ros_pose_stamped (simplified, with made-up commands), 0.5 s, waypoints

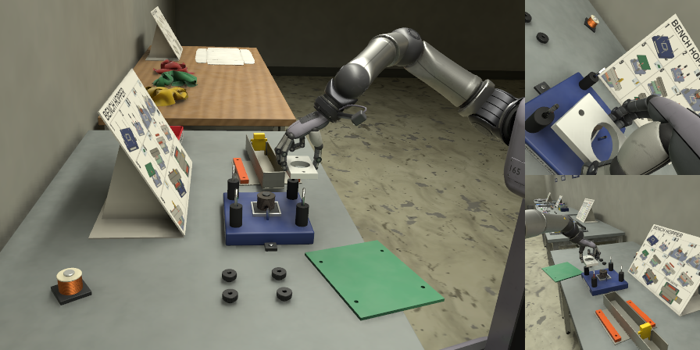R 607 -150 137, 0 0 -100, 96 -28 0, 51, tips 13 7 105, 20 71 105, 5 71 105, -8 35 48. Base. Camera 1077 740 522, -37 -85 -38, -92 38 4
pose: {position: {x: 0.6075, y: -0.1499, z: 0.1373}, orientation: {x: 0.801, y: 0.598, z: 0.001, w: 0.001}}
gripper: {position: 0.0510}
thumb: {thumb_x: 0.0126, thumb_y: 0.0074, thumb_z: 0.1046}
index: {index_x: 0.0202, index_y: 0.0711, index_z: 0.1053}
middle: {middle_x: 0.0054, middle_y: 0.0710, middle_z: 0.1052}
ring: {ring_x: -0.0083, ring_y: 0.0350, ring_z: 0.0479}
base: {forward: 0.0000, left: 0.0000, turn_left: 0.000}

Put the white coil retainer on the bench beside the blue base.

pose: {position: {x: 0.5205, y: -0.1247, z: 0.0673}, orientation: {x: 0.801, y: 0.599, z: -0.002, w: 0.000}}
gripper: {position: 0.0353}
thumb: {thumb_x: 0.0148, thumb_y: 0.0396, thumb_z: 0.0975}
index: {index_x: 0.0185, index_y: 0.0545, index_z: 0.1033}
middle: {middle_x: 0.0048, middle_y: 0.0543, middle_z: 0.1017}
ring: {ring_x: -0.0082, ring_y: 0.0350, ring_z: 0.0478}
base: {forward: 0.0001, left: 0.0000, turn_left: 0.000}
